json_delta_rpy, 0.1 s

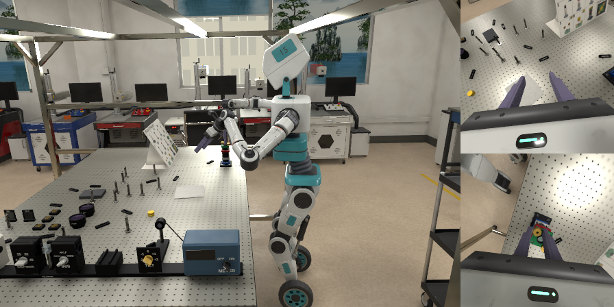R 448 -167 162, 0 0 -100, 91 42 0, 29. L 524 217 231, 65 -17 -74, -25 -97 0, 65. Base. Camera -1 1916 741, 20 -94 -29, -98 -20 -2

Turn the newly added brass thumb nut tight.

{"right": {"rotation": {"roll": 0.0, "pitch": 0.0, "yaw": 11.9}}}
